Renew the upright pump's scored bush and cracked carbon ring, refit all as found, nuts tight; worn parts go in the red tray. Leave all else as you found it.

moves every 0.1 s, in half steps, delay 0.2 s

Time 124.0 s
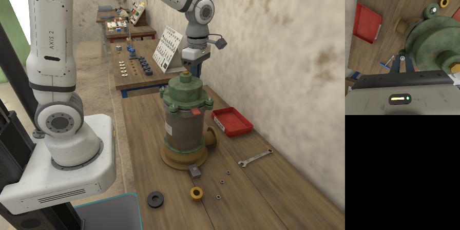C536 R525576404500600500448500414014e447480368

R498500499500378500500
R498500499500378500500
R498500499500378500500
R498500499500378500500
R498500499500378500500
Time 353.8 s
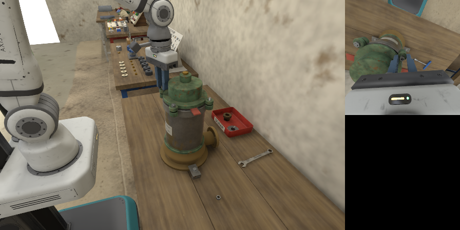C536 R495575394500600500434500575022e419477359

R502500501500380500500
R500500500500378500500
R500498500501378498500
R500498500501378498500
R500500500500378500500
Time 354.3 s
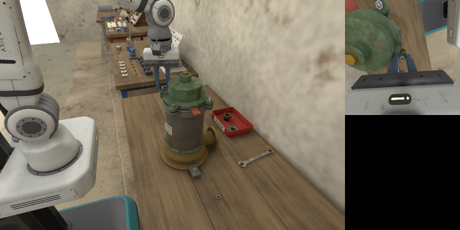C536 R495575394500600500401500486022e419477359

R500500500500378500500
R500500500500378500500
R501500498500378500500
R500500500500378500500
R500500500500378500500
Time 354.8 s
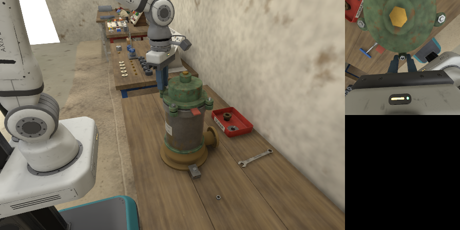C536 R495575394500600500468500405022e419477359

R500500500500378500500
R500500500500378500500
R500500500501378498500
R500498500501378498500
R498498499500380500500
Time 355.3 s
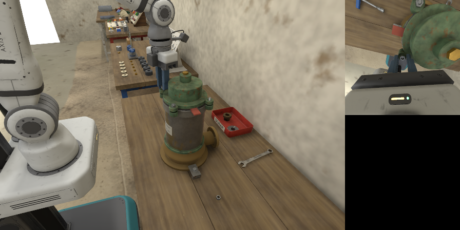C536 R495575394500600500570500428022e419477359

R500500500500380500500
R500500500500378500500
R500500500501378498500
R500500500501378498500
R500500500500378500500
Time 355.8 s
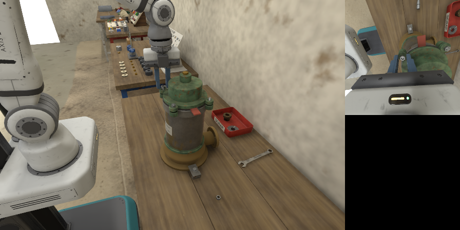C536 R495575394500600500596500529022e419477359

R500500500500386500478
R500500500500426500500
hold
hold
R500500500500508500500
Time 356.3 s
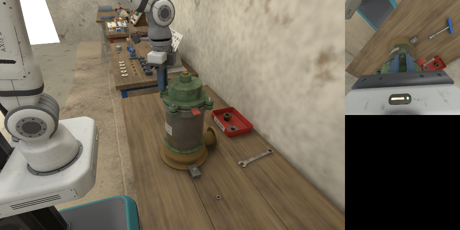C536 R495575394500600500530500595013e419477359

R500500500500550500500
R500500500500596500500
R500500500500620500500
R500500500500624500500
R500500500500624500500
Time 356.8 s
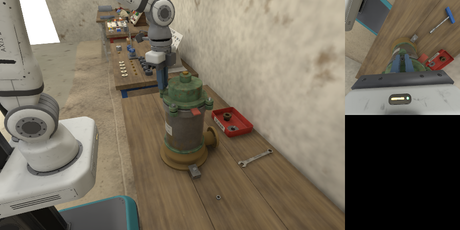C536 R495575394500600500559500581012e419477359

R498500499499624502500
R498500499499624502500
R498500499499624502500
R498500499499624502500
R498500499499624502500
